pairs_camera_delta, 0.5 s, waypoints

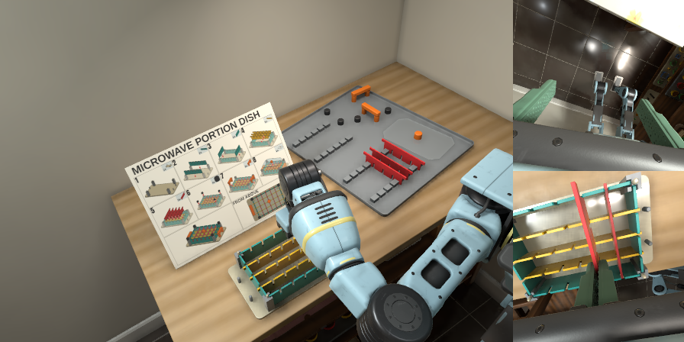R 115 164 955, 14 70 70, 86 -44 27, 3. L 503 441 406, 13 70 70, -64 -48 60, 110. Base. Camera 905, -13 -70 -70

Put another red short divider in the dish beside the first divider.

R: position x=-1 y=+6 z=+5 rotation rx=-0.1 ry=-0.2 rz=+0.2 grip=-3 | L: position x=+0 y=+0 z=+0 | base forward=+0 left=+0 turn_left=+0.0
